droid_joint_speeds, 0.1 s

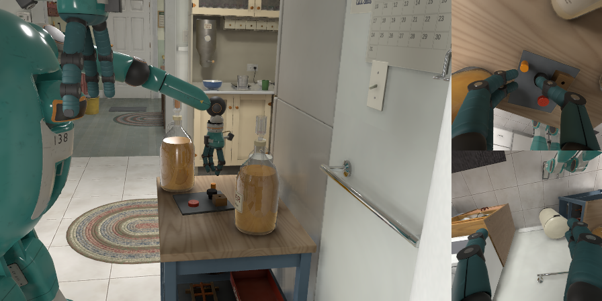R joints -27 113 65 115 -59 103 131, 297 -367 1154, 0 -1 -100, 0 100 -1, 126, tips 0 -75 146, 12 74 147, -12 74 147. L joints 58 65 -68 51 -86 66 -63, 498 531 746, 0 0 -100, 51 -86 0, 28, tips 0 23 146, 12 -22 146, -12 -22 147. Torso joints 477. Base. Camera 440 -906 1238, 7 96 -28, 100 -6 3

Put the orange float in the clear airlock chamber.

[0.00, 0.00, 0.00, 0.00, 0.00, 0.00, 0.00, 0.00, 0.000, 0.000, 0.000, 0.000, 0.000, 0.000, 0.000, 0.000, 0.000, -0.09, -0.25, 0.01, -0.43, 0.04, -0.13, -0.26, 0.78, 0.000, 0.000, 0.000, 0.000, 0.000, 0.000, 0.000, 0.000, 0.000, 0.000, 0.000, 0.000, 0.00]
